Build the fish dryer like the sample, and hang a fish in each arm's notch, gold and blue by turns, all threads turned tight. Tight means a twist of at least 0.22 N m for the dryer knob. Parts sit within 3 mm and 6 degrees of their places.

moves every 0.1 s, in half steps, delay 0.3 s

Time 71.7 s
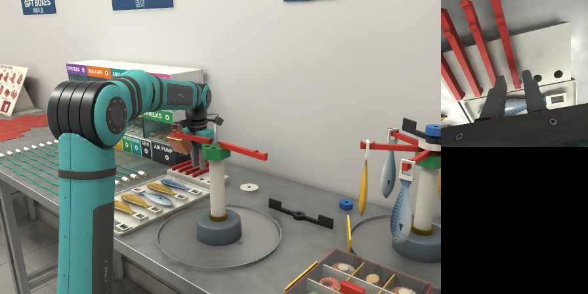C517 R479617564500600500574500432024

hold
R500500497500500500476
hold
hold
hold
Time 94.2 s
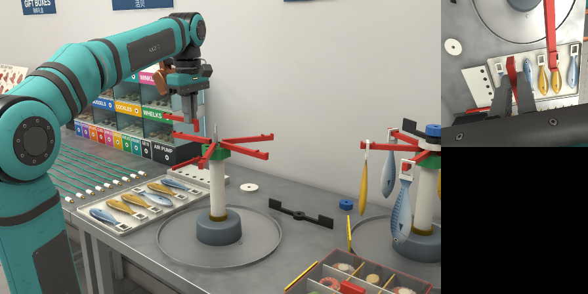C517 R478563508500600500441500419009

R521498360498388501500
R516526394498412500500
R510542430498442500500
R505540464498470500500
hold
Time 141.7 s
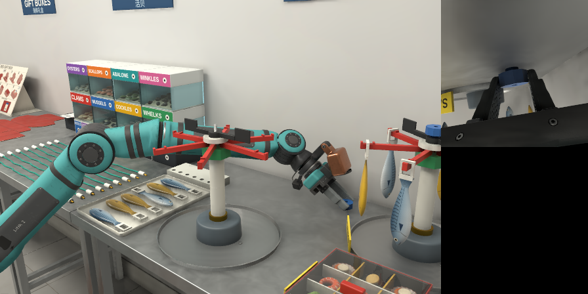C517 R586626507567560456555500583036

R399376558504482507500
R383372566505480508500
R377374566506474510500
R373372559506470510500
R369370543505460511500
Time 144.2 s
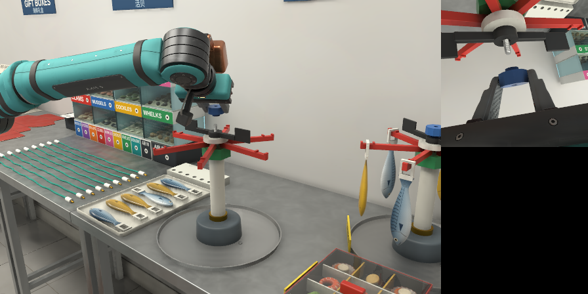C517 R496550481521558579403500526036

hold
hold
hold
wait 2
R496498501
hold
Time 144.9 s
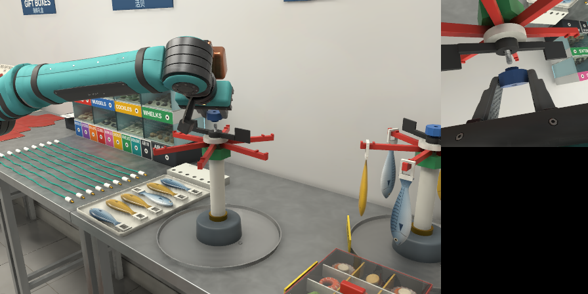C517 R495552479518557580403499523036

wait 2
R498498500
R499504502
R499508502500500498500
R499512502501500498500
R496512501
R496512501
R496516501
R498498500
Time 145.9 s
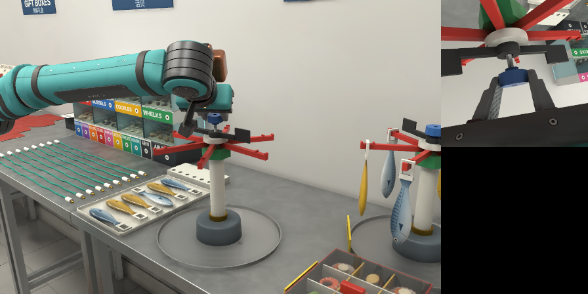C517 R495553480519556580403500523036

hold
hold
hold
hold
hold
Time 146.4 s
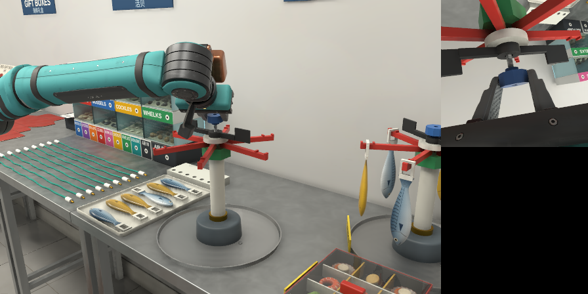C517 R495553480519556581403500523036

R496496501
R496494501496502499500
hold
R496498501
R496504501498500500500
R496510501498500500500
R496512501
R497514503
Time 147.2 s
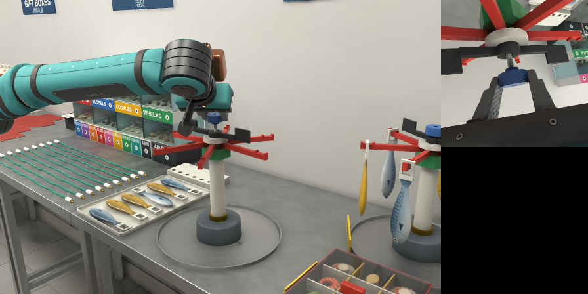C517 R495553480520557579403500524036

R496512501
R497508503
hold
hold
hold
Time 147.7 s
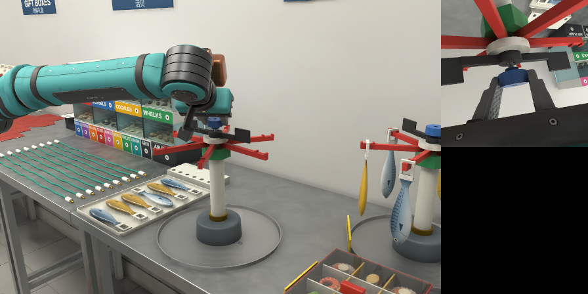C517 R495556479520558579403500524036

R497498503500500500511
hold
hold
hold
R496498499488492501500
R496498499466478504500
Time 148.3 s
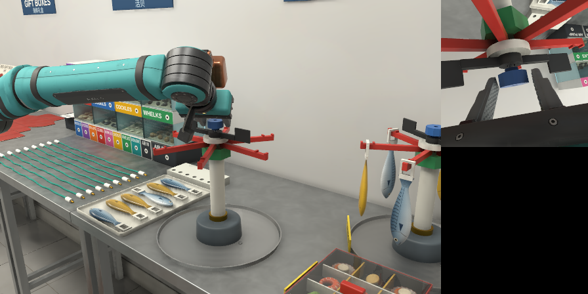C517 R495556480520558579403500524047

R495500497444466507500
R495502497430458509500
R495502495424456506500
R493500495424454502500
R494500494424454495500
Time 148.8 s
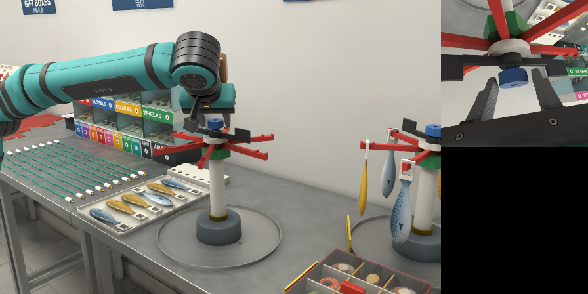C517 R495557479510572569401501513047

R496502494422454490500
R496502496429452488500
R497500495438446485500
R497498495454436486500
R499498498472426488500
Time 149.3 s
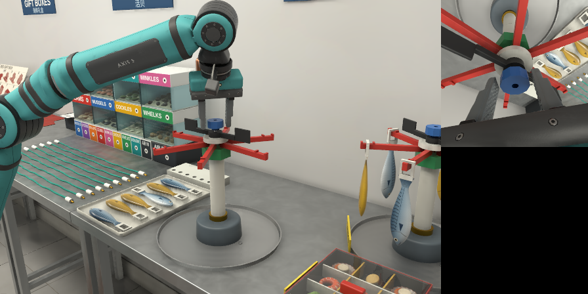C517 R495558478496597526402501482047

R498496499486418492500
R497496501495414497500
R497496501498426499500
R497498500500450500500
R497498500500476500460
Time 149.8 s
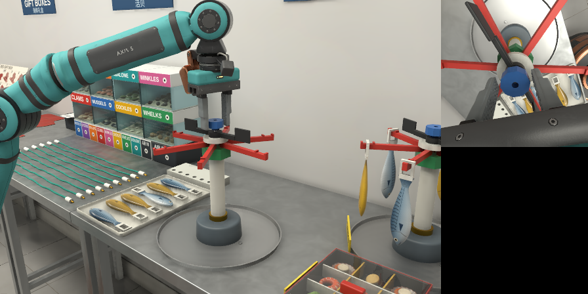C517 R495558477500600500424500435047

R496498501500492500460
R497496502500498500460
hold
R498496504500524500500
R498498504500570500500
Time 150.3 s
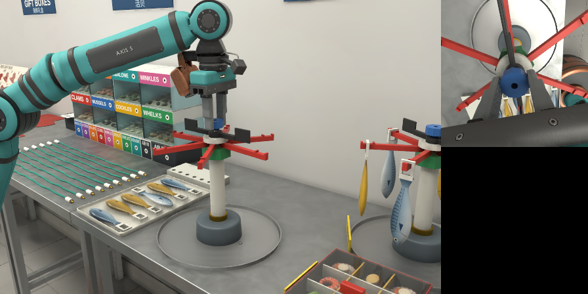C517 R495559477500600500439500420035

R498498504500612500500
R498498504500640500500
R498498503501652498500
R498498504501656498500
R497498503501656498500
R498498504500656498500
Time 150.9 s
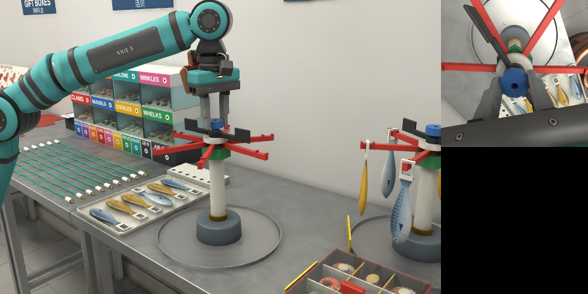C517 R495559477500600500411500455035

R499498504500656498500
R497498503501658497500
R497498502502658499500
R497498503501658499500
R495498504501656498500
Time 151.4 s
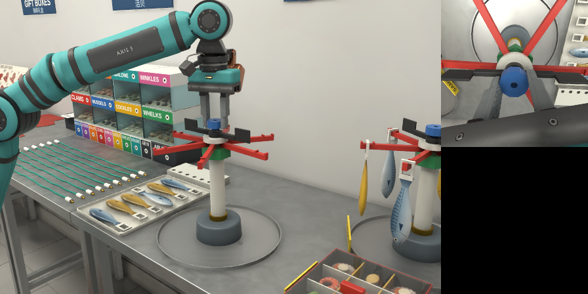C517 R495559477500600499415500553034

R496498505501656498500
R495498503500656498500
R496498504500656498500
R495498505500656498500
R495498504499656498500
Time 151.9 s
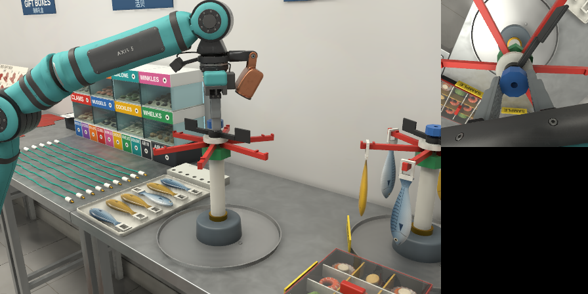C517 R495559477500600500503500600034

R496498505499656498500
R496498505500656500500
R497498505501656498500
R496498505501656498500
R498498506500656498500
